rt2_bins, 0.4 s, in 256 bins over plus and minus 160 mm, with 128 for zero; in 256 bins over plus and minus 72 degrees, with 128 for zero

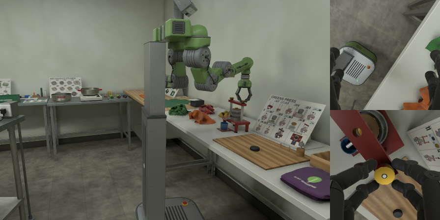R 548 111 235, 0 0 -100, 89 -45 0, 20, tips 19 -18 146, 18 18 147, -18 18 146, -18 -17 146. L 5 618 200, 0 0 -100, 81 59 0, 126, tips 18 74 147, 18 -74 147, -18 -74 147, -18 74 147. Base. Camera -349 -1427 530, 20 96 -22, 98 -21 1

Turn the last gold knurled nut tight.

0 128 128 127 128 128 123 233 129 131 128 128 124 128 128 125 128 128 132 128 128 128 128 128 128 128 0 128 128 128 128 128 128 128 128 128 128 128 128 128 128 128
